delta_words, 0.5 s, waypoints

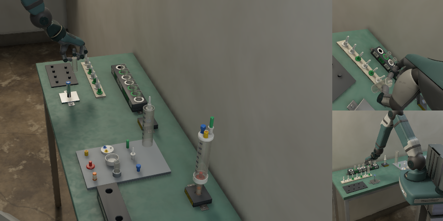R -305 844 1569, 0 100 1, 88 -1 47, 8, tips 18 31 106, 18 62 108, 6 45 63. Base. Camera 980, 3 56 83, 100 -6 0

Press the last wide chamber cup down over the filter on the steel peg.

R left 17 down 7 near 53 tipnear 1 cw 4 close 8t500503498i501494497m500500500 B500500500
